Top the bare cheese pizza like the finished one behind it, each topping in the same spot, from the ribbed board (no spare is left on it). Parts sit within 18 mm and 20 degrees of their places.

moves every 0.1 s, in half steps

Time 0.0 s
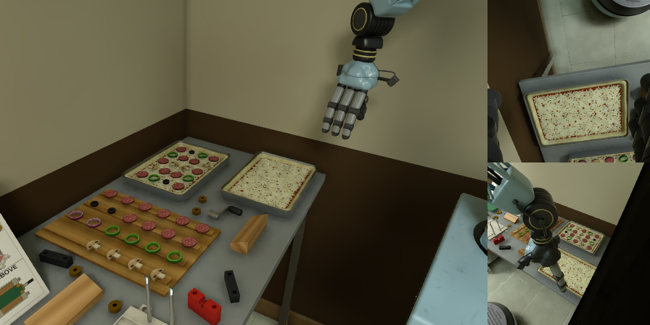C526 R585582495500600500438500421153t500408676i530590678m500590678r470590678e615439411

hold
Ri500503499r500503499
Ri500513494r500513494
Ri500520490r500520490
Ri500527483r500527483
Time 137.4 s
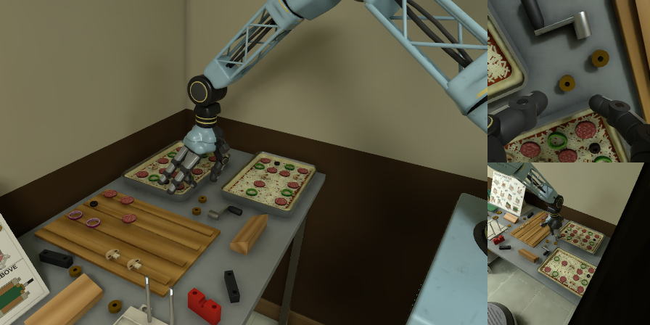C526 R478632482499600499421498439048t500463676i530624657m500534678r470623659e554484439

R403502437
R403504437500498500500
R403504437500498500500
R404506435500496500500
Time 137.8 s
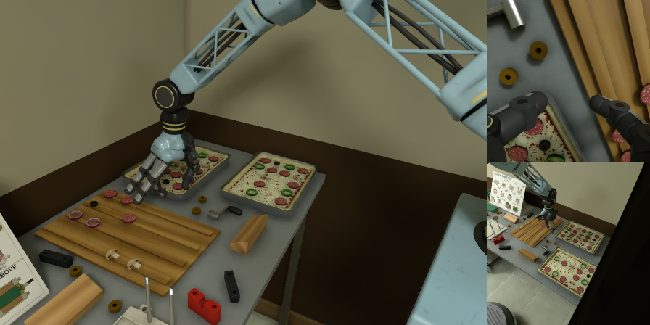C526 R459632469499600499422499437048t500463676i530624657m500534678r470623659e541488433

R403506437
R404508438502498501500
R411512442502498501500
R421516448e453538474
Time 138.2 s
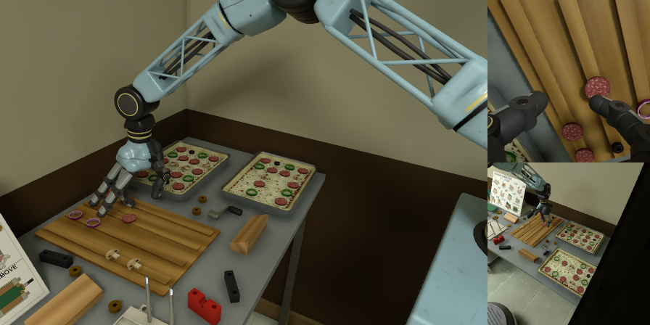C526 R440634457500600500423499436048t500463676i530624657m500534678r470623659e528495426

R442518461500498500500
R462518475
R479510488
R493504496
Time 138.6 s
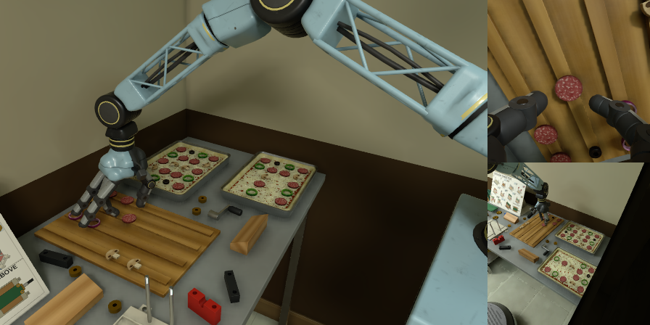C526 R433637452500600499424500435048t500463676i530624657m500534678r470623659e522501423

hold
hold
R503520499
R505540499502500501500t500502500m500499500r500502498
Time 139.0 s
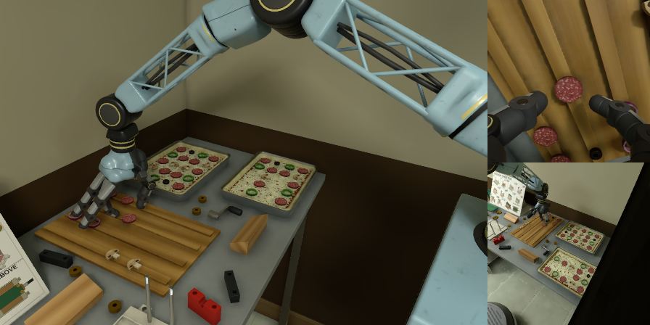C526 R433638452499600500424499435048t500463676i530624657m500534678r470623659e522501423

R505544499t500503499i500499501m500496499r500501499
R501528498t500501500i500501500m500499500r500502498
R499512497t500502500i500499501m500497500r500502498
Rt500500501i500500499m500501500r500504496
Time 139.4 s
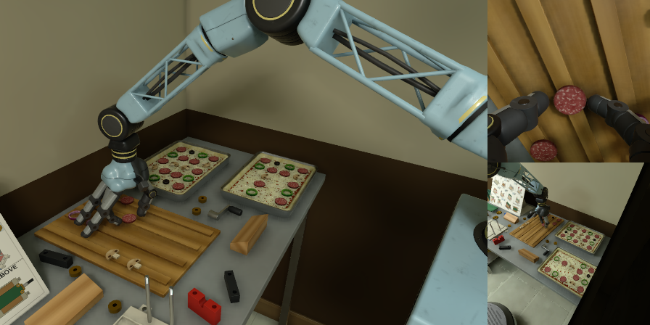C526 R433645452499600500424500435044t500465676i530623659m500532678r470621660e520505423

Rm500501500
Rt500501500i500503497m500499500r500503497
Rt500505500m500496500r500503497
hold
Rt500505500m500496500
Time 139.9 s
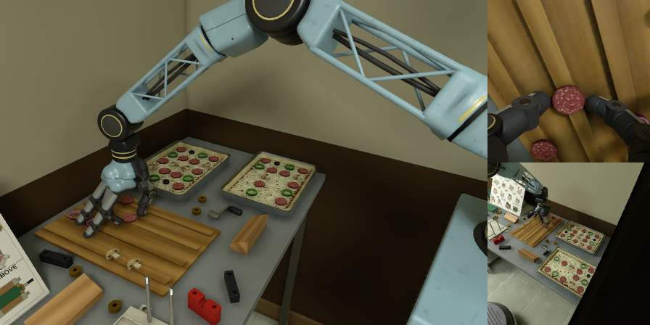C526 R433645452500600501424500435040t500466676i530620661m500530678r470621661e520505423

Rt500505500m500496500
Rt500501500m500499500
Rt500503499i500502498m500497499r500502498
Ri500499500r500499500
Rt500504499i500498501m500496499r500498501
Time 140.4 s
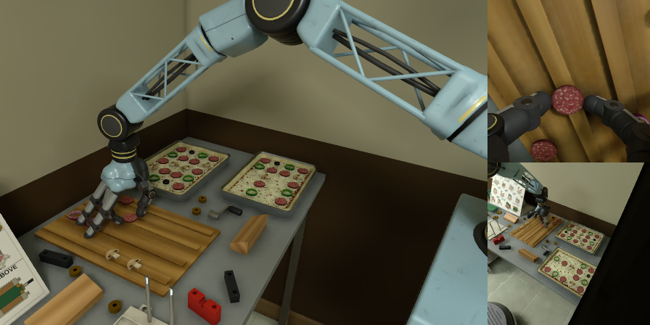C526 R433645452500600501424500435037t500468676i530617664m500528678r470617664e520505423

Ri500499500r500499500
Ri500502499r500502499
hold
Ri500503497r500503497
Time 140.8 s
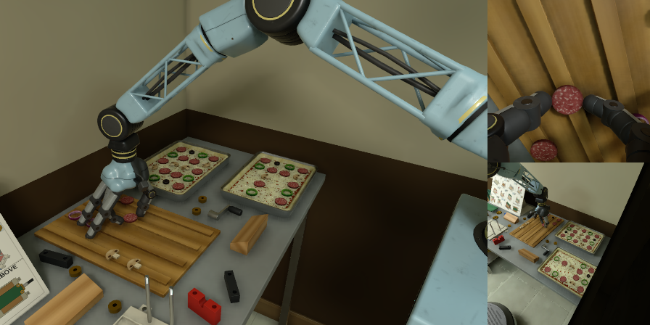C526 R433645452500600501424500435036t500468676i530616665m500527677r470616665e520505423

R500502500
R500490500i500498501m500498500r500498501
R503474502i500495503r500495503
R520456514i500496503r500496503
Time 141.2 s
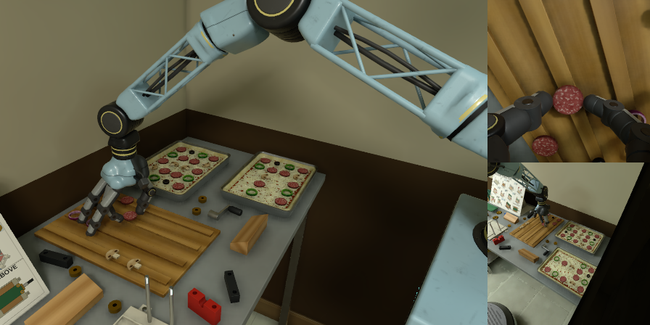C526 R433643452499600500424500435035t500469676i530614665m500527678r470614665e521503423

R542446532m500497499
R566452553m500496499
R581462567497500501500
R589474574
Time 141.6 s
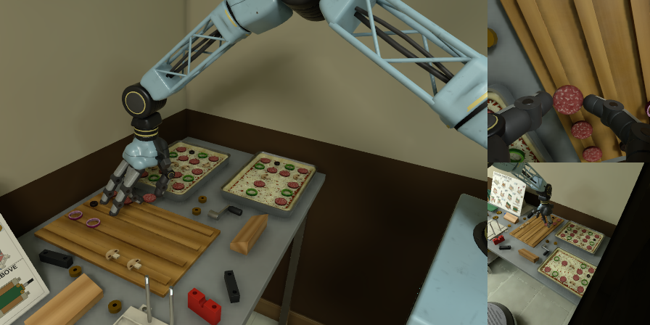C526 R445633461499600500424499435035t500469676i530612667m500527678r470612667e531493427

R590482575
R592486576i500501499r500501499
R592490576
R591492578
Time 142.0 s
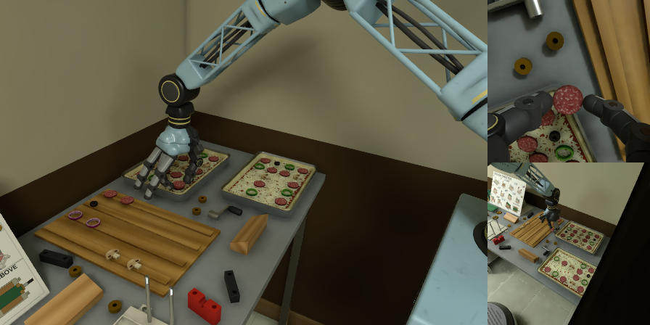C526 R466630479498600499424498435034t500469676i530612666m500527678r470612666e544488435

R592496576
R593498574
R593498574
R590500575
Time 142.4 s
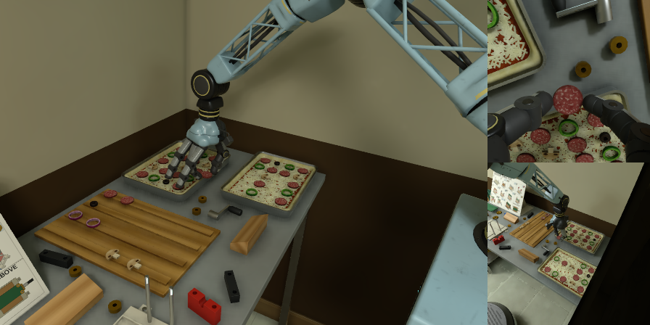C526 R482630492498600499424498435034t500469676i530613666m500527678r470613666e556486442

R590502575
R590504575499500502500
R593506574
R593510574e566518537
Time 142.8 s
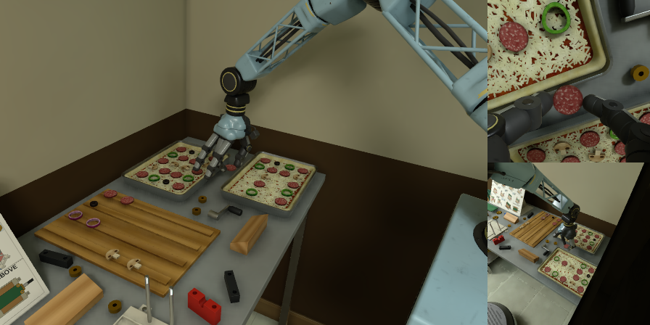C526 R503631510498600499424497435034t500469676i530613666m500527678r470613666e569488449

R589512574
R582516570
R573522560
R553528544
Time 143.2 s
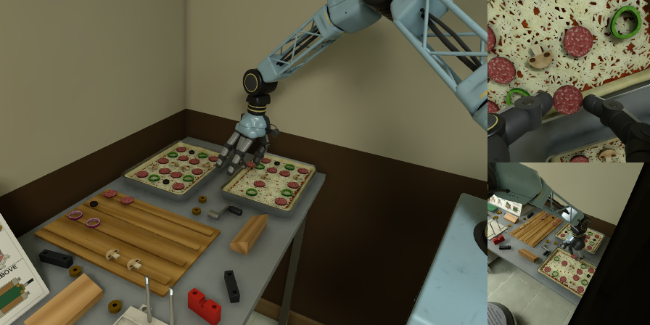C526 R519634523497600498424497435034t500469676i530613666m500526678r470613666e580493456

R533526527500500500500
R516518512
hold
hold
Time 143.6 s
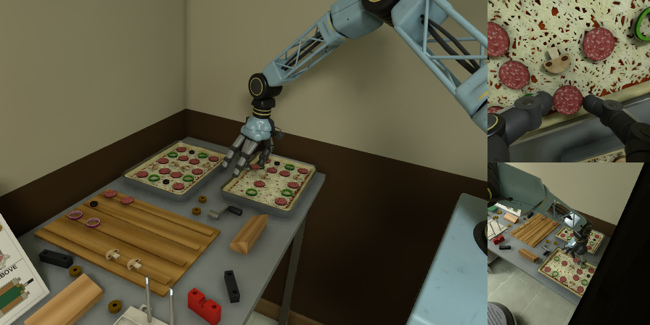C526 R522637526497600498424497435034t500469676i530613666m500526678r470613666e583496458

hold
R496512500
R496522500m500498500
R496522500t500501500m500499500
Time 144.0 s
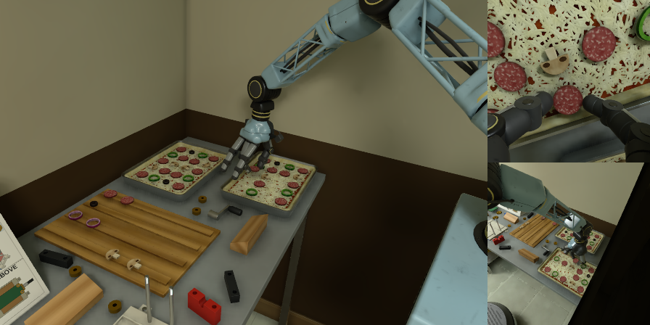C526 R521640526498600498424497435034t500469676i530613666m500527678r470613666e582498459

R497514501t500499500m500501500
R498506499500500500500
R500504500t500498500m500501500
Rm500501500
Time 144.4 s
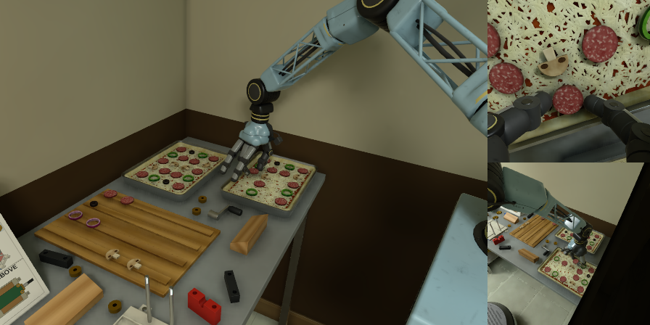C526 R521642526498600498424497435037t500468676i530613666m500528678r470613666e581499459

Rt500497500m500503500
Rt500497500m500503500
Ri500503498m500504500r500503498
R498498499i500507495r500507495
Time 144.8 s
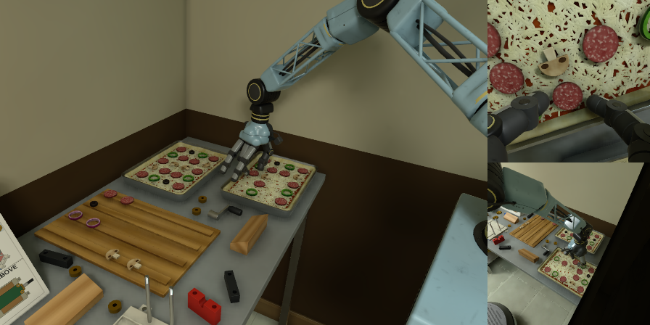C526 R521642526498600498424497435044t500465676i530614665m500532678r470614665e581499459

R500486500i500509493r500509493
R497472498t500499500i500508494m500502500r500508494
R479456488500498500500t500498500i500505496m500502500r500505496
R457452474500496500500i500503498m500502500r500503498
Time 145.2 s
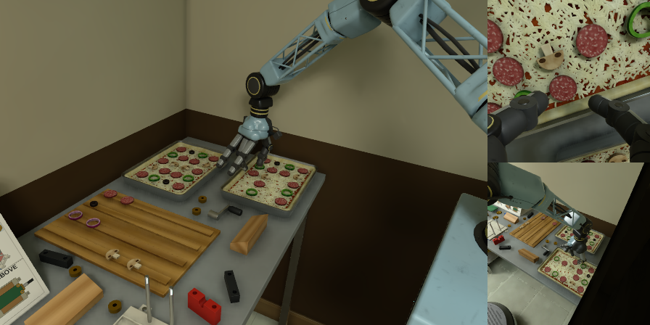C526 R518635524497600498424497435047t500464676i530624658m500534678r470624658e581496458

R429456462500494500500
R412468452501494498500
R402478446499494497500i500501499r500501499
R400484445
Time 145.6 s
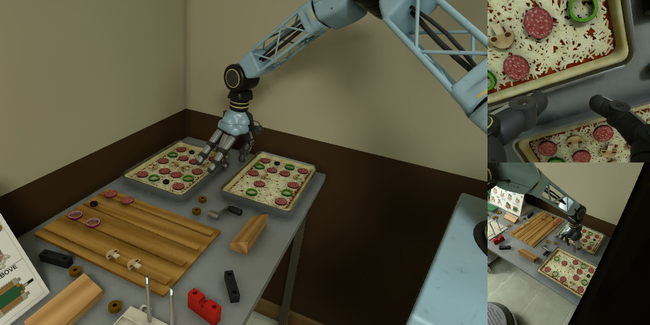C526 R501629515499600498427498431049t500463676i530624657m500535678r470624657e572492453

R401488448500496500500
R401492448502494501500
R399494447500492500500
R400496445500494500500
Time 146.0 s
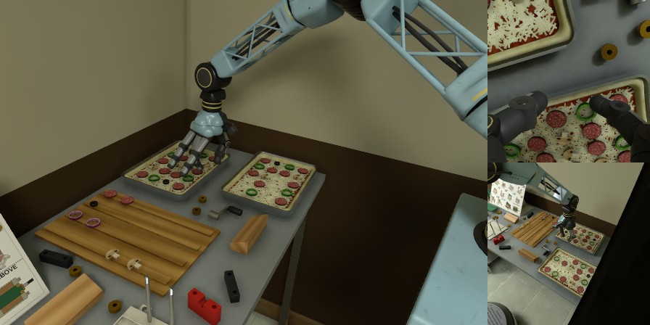C526 R483628505499600499430498429049t500463676i530624657m500535678r470624657e559493448

R402498446500494500500
R402500446500494500500
R399502447500494500500
R399504447502494501500
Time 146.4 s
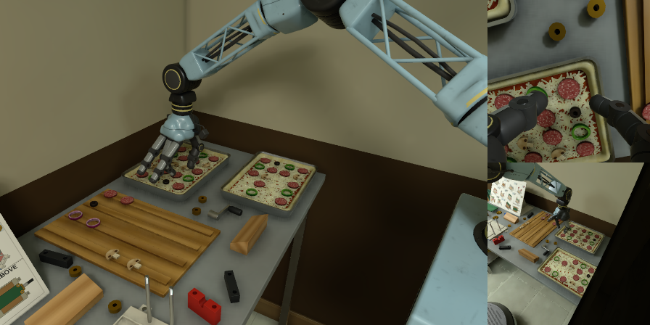C526 R463628494499600498433498426049t500463676i530624657m500535678r470624657e546497442

R402506446502494501500
R402510446502494501500
R401512448500494500500
R404518447500494500500
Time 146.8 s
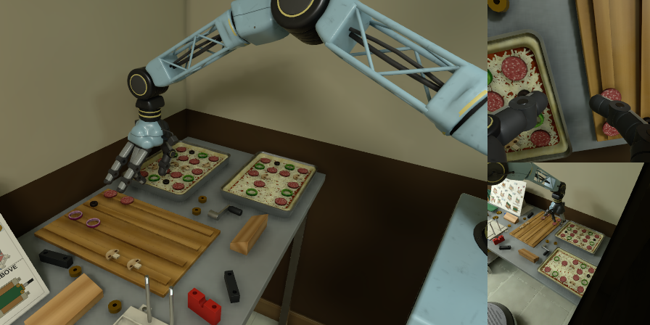C526 R440630482500600499436499423049t500463676i530624657m500535678r470624657e533505436

R412524452502494501500
R424528459502496501500
R446532473502496501500
R468532483
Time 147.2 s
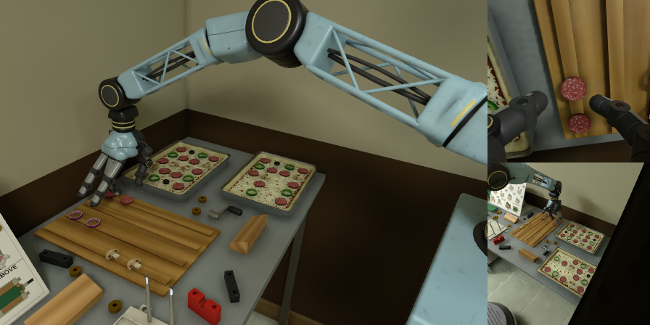C526 R426636474500600500439500421049t500463676i530624657m500535678r470624657e521516430

R488520493
R497506498
hold
hold
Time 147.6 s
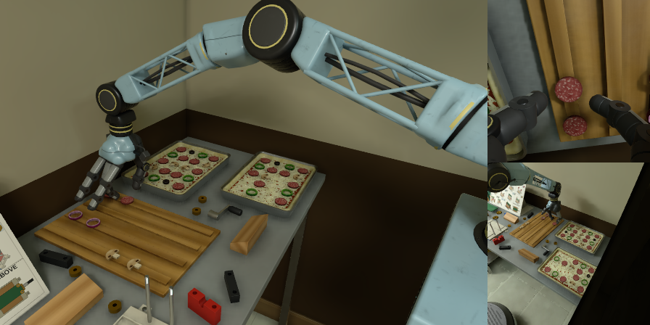C526 R425637473499600500439499421049t500463676i530624657m500535678r470624657e520518429

R502520501
R502538501t500502500m500498500
R502544501t500503499i500498501m500496499r500498501e495534509
R500530500t500501500i500500499m500499500r500500499
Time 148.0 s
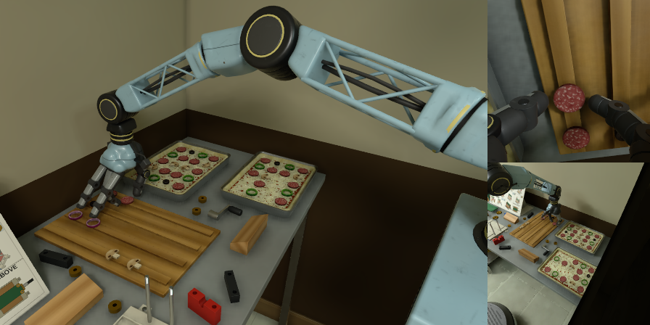C526 R425644473500600500439500421045t500465676i530623658m500532678r470623658e519522430

R500512500500500500500i500501499r500501499
hold
R500502500
Rt500501500m500499500
Rt500505500m500496500
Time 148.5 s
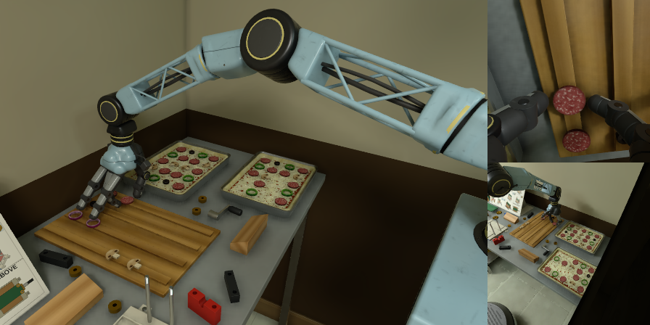C526 R425645473500600499439499421045t500464676i530625657m500533678r470625657e519524430

hold
Rt500505500m500496500
Rt500505500m500496500
Rm500496500
Rt500501500m500498500
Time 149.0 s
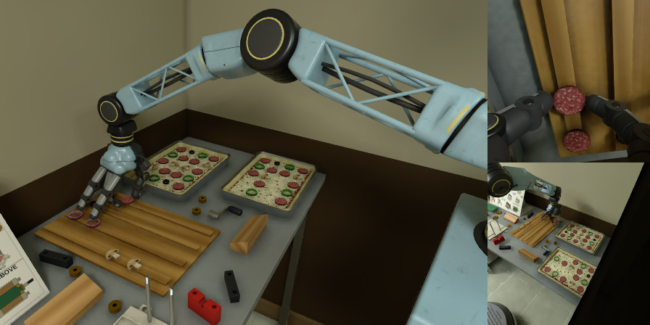C526 R425645473499600499439499421037t500470676i530625657m500529678r470625657e519524430

Rt500502499i500495504m500496499r500495504
Ri500493506r500493506
Rt500504499i500493506m500495499r500493506
Ri500493505r500493505
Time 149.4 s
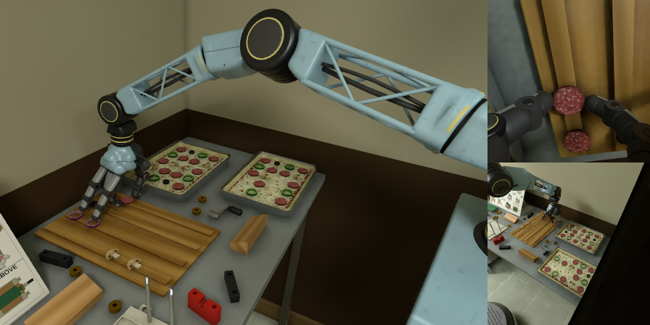C526 R425645473500600499439499421036t500470676i530618662m500529678r470618662e519524430

Ri500493505r500493505
Ri500494504r500494504
R500498500
R500488500
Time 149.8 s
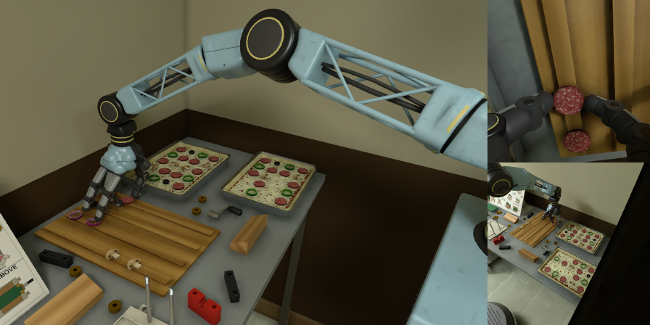C526 R425645474500600500439499421035t500470676i530611667m500528678r470611667e519524430

R503472499
R520452505t500502500i500501500m500498500r500501500
R547440512
R578444521t500502499m500497499
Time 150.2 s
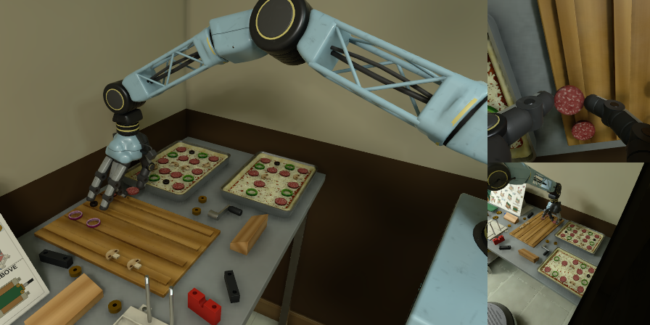C526 R431635475499600500439500421034t500471676i530613667m500528678r470613667e523515431

R599454525t500503499m500496499
R611468529
R614476528
R615484529
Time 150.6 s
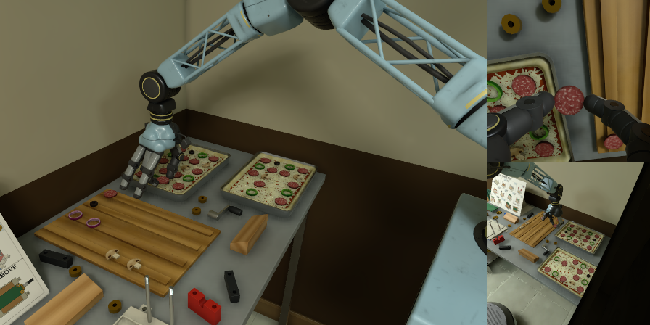C526 R451630480499600500439500421034t500471676i530612667m500528678r470612667e538497437

R615488529497500501500
R617492530
R617494530
R617496530
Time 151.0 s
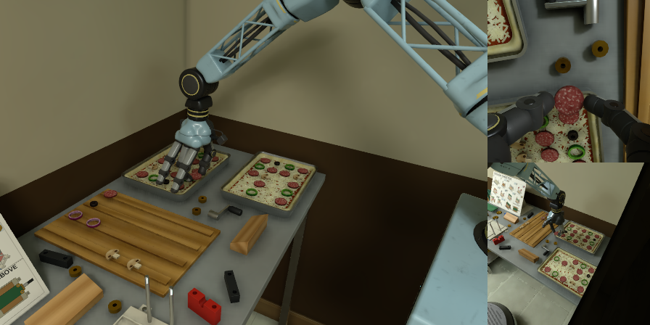C526 R477628487498600499439498421033t500471676i530612667m500528678r470612667e554486441

R615498529498500499500
R617500530e578474521
R617502530
R617504530498500499500
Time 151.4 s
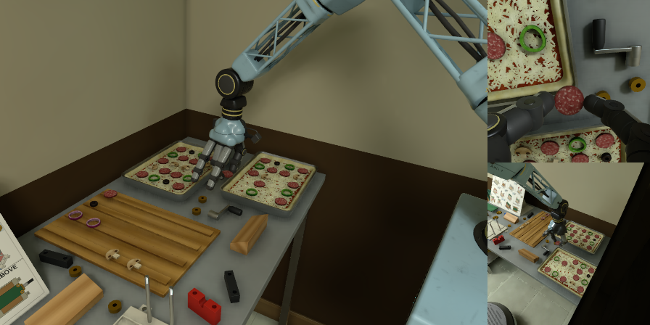C526 R501628493498600499439498421033t500471676i530612667m500528678r470612667e570480445

R616508528
R616514528
R614516528
R605522528
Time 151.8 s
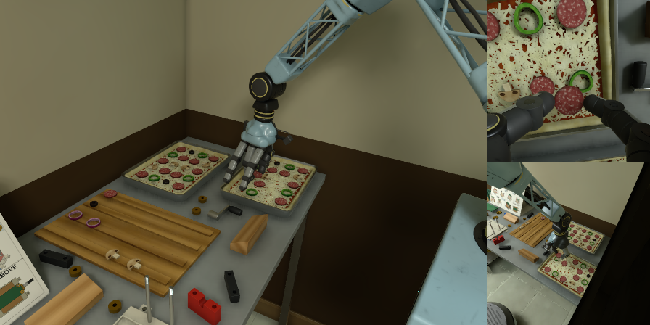C526 R525631499498600498439498421033t500471676i530612667m500527678r470612667e584477448

R591528524
R564532517
R539532509
R515520502500500500500
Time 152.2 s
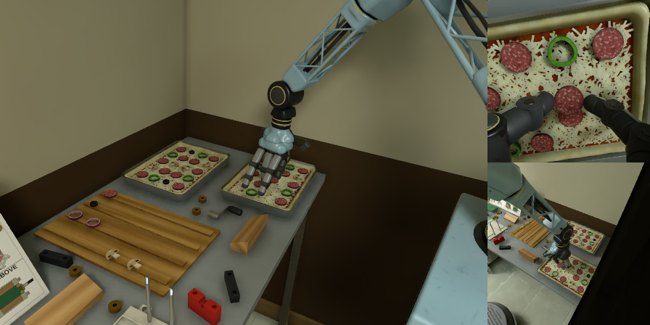C526 R536637502498600498439497421033t500471676i530612667m500527678r470612667e592480451

R504508500
hold
hold
R500512500
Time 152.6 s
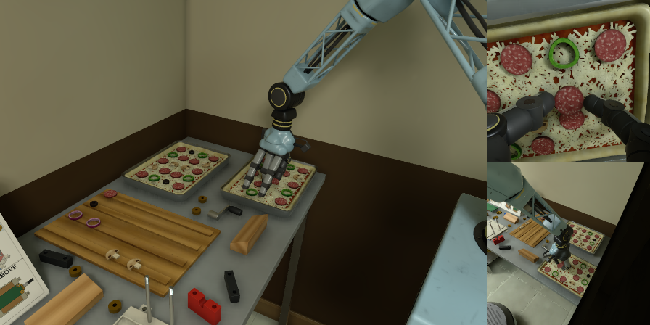C526 R537637502498600498439497421033t500471676i530612667m500527678r470612667e592480452

R501524498t500502500i500500499m500498500r500500499
R501524498t500501500i500500499m500499500r500500499
R500514500t500499500i500501500m500501500r500501500
R500506500499500502500i500501500r500501500
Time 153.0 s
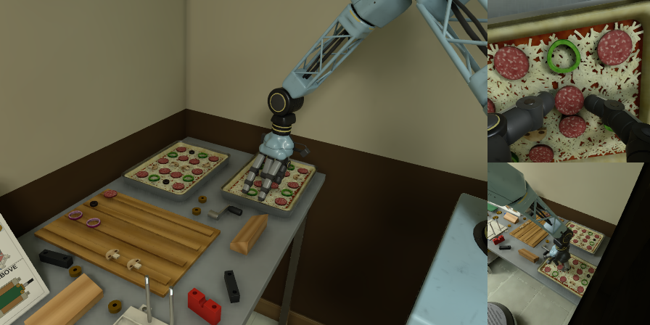C526 R537641502498600498439497421035t500471676i530614666m500529678r470614666e591483453

Rt500498500m500501500
R500502500i500499501m500501500r500499501
Rt500497500i500501499m500503500r500501499
Rt500496500i500502498m500504500r500502498
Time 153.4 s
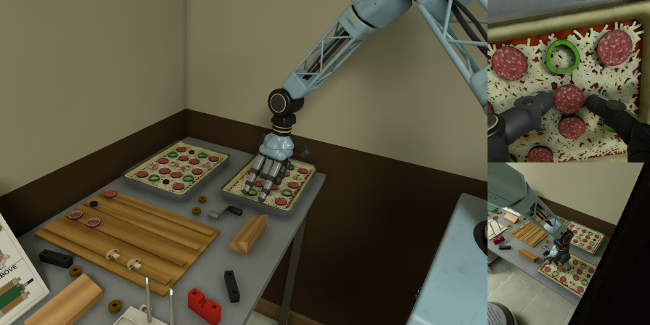C526 R537642502498600497439496421039t500468676i530610669m500531678r470610669e592483453

Rt500496500i500502498m500503500r500502498
Ri500509493r500509493
R500498500i500511492
R500486500t500499500
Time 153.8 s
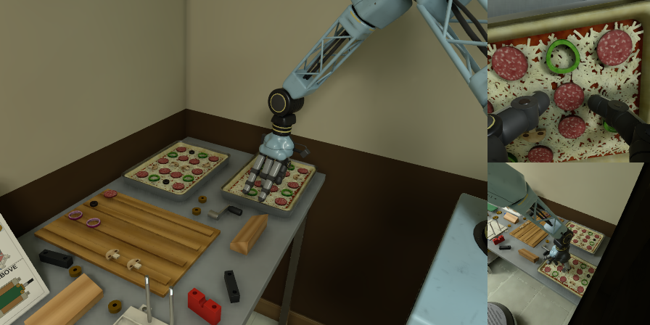C526 R537642502498600497439496421044t500465676i530611668m500533678r470611668e592483453

R497474498t500502500i500513489m500498500r500514489
R472466492t500505500m500495500
R440466483500498500500m500495500
R409472476500496500500t500501500m500499500
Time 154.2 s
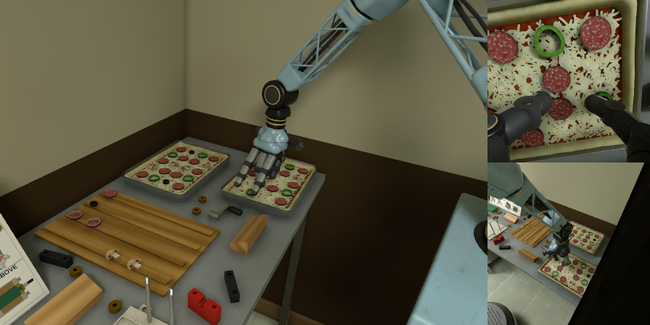C526 R531636501497600497439496421037t500469676i530619662m500529678r470622659e589480451

R396478471t500507498i500504496m500490497r500501499
R392484470502496501500t500501500i500505495m500498500r500502498
R391490472t500504499i500505496m500495499r500501499
R389494471502496501500t500509498i500502498m500488497r500499501
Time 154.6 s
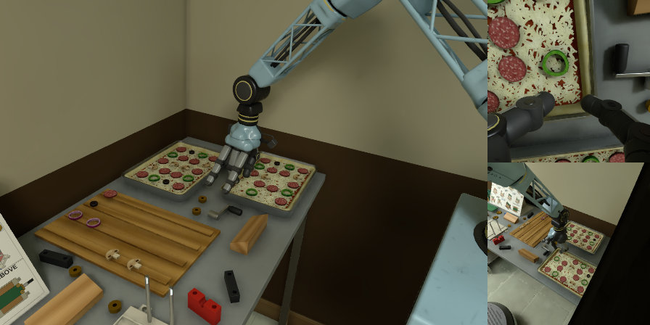C526 R510632495497600498441497419030t500472675i530619662m500524677r470622660e577481448

R389494471t500500501i500505496m500502501r500504497
R389494471502496501500i500505496
R390494469i500505496r500503497
R390498469502496501500i500503497
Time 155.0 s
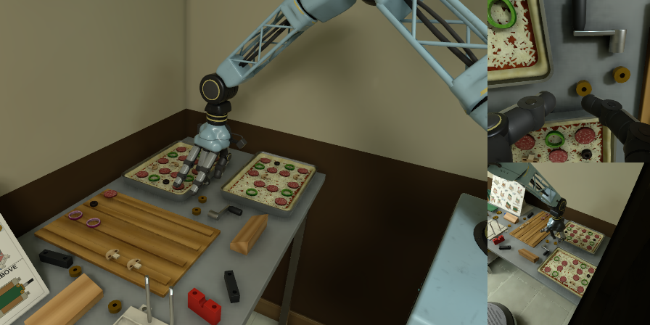C526 R484631488497600499443497418030t500472676i530624658m500526678r470623659e562485445

R387498470r500502498
R387498470501496503500t500499500i500502498
R389498471502496504500i500504496
R392500470
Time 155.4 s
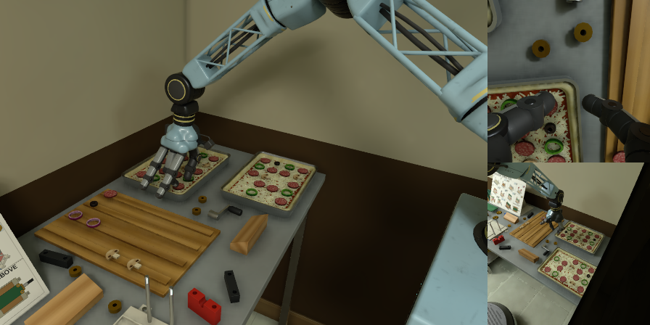C526 R462631482496600499446497416031t500472676i530622660m500526678r470623659e549491441

R390502469503496502500
R389502468
R389502471501496503500i500503497
R389504471501496503500
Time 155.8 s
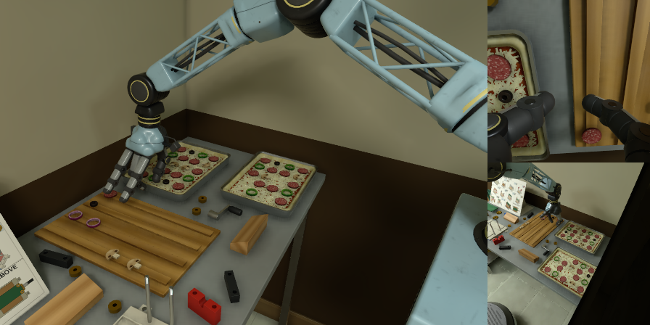C526 R439631476495600500448497415032t500471676i530621660m500526678r470623659e534501436

R389506471i500503497
R389508468503498502500
R392510470503496502500
R400512473i500503497
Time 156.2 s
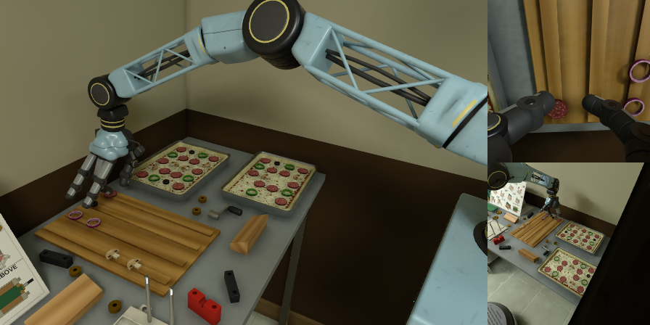C526 R419633470495600501449498414032t500471676i530621660m500526678r470623659e520516428

R411516477501498503500
R431518482501498503500
R456518488i500503497
R478512494
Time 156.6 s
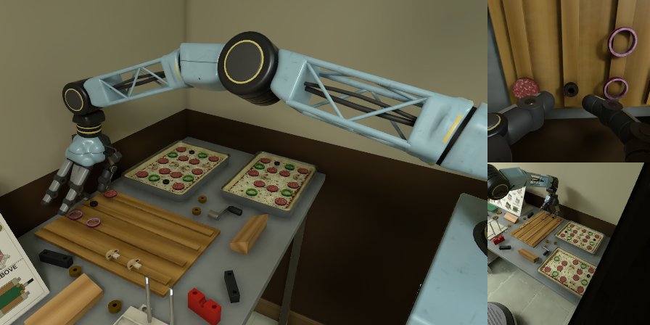C526 R404637466495600500450498413032t500471676i530619662m500526678r470623659e510533420

Ri500503497
Ri500503497
R502500501502500501500i500506494
Ri500507494
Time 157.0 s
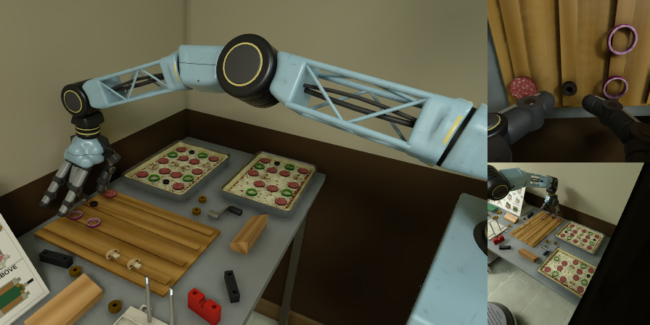C526 R404637466494600501450498413032t500471676i530618663m500526678r470623659e509534420

hold
R502502501500498500500i500505496
R502518501501492503500i500502498
R503536499502486504500t500502500i500501499m500498500r500502498
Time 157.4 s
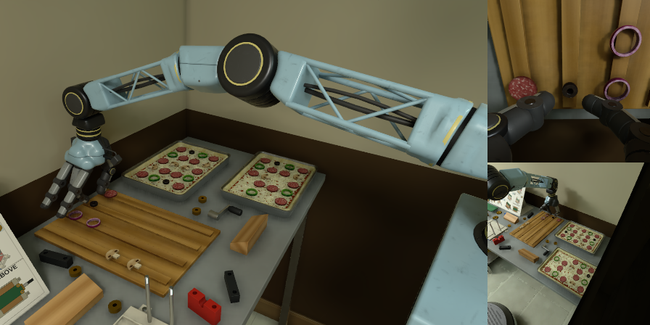C526 R404638466493600501452498412032t500471676i530624658m500526678r470623659e509534420

R503540499501488503500t500503499i500499500m500495499r500500499
R501528498t500502500i500501499m500499500r500502498
R500514500i500501499r500504496
Rr500503497
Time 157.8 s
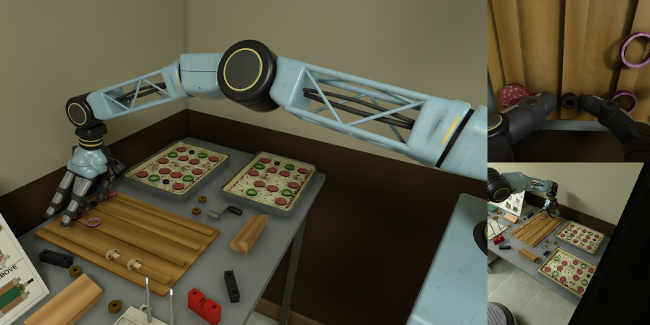C526 R404644466492600501457498410028t500473676i530625657m500524678r470621660e509537421

Rr500505496
Rt500502500m500498500r500504496
Rt500505500m500495500r500504496
Rt500505500
Rt500505500m500495500
